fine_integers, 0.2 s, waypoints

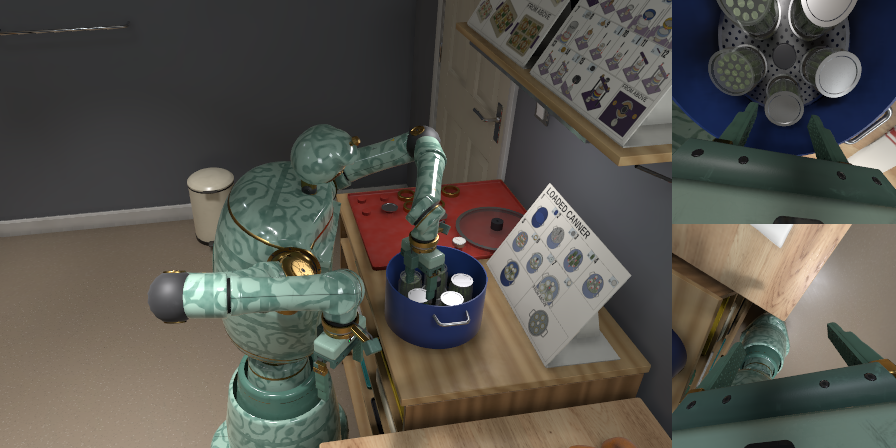R 230 -419 195, 0 0 -100, -48 -88 0, 110. L 391 -59 138, 0 -1 -100, 62 -78 1, 68. Base. Camera 319 -1267 1100, -9 83 -54, 99 10 -1
22960,-41949,19520,30420,-7792,48,11000,39149,-5868,13802,29591,10315,-74,6771,0,0,0

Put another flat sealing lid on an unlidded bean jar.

22929,-41943,19528,30418,-7792,56,11000,38733,-3375,17059,29602,10311,-83,6780,7,-7,0
